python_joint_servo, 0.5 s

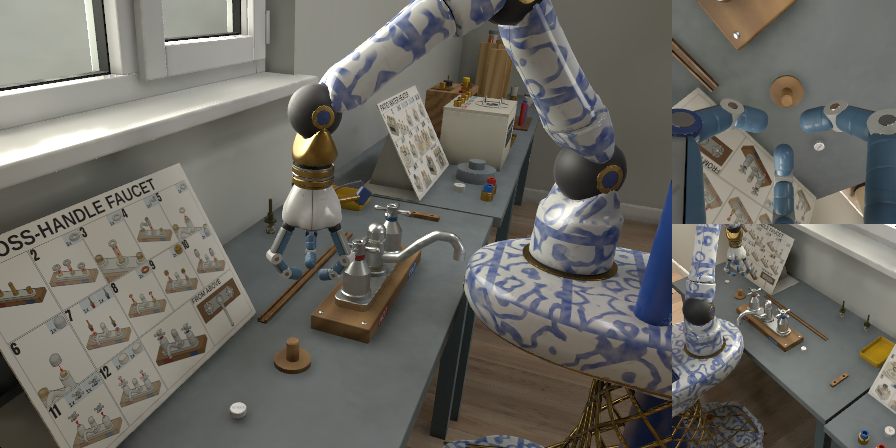R joints -35 31 5 97 -4 53 -71, 433 301 151, 0 -2 -100, -40 91 -2, 31, tips 0 -23 133, 20 12 133, -20 11 133. Torso joints 477. Base. Camera 127 1008 556, 33 -86 -38, -93 -37 5
arm.servo_j([-0.619, 0.533, 0.091, 1.689, -0.077, 0.931, -1.243])
arm.gripper.move(0.031)
arm.move_thumb(0.000, -0.023, 0.133)
arm.move_index(0.020, 0.012, 0.133)
arm.move_middle(-0.020, 0.011, 0.133)
torso.move(0.477)
base.move(0.000, 0.000, 0.000)

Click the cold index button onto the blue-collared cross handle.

arm.servo_j([-0.735, 0.841, 0.130, 1.282, -0.120, 1.025, -1.321])
arm.gripper.move(0.030)
arm.move_middle(-0.021, 0.012, 0.133)
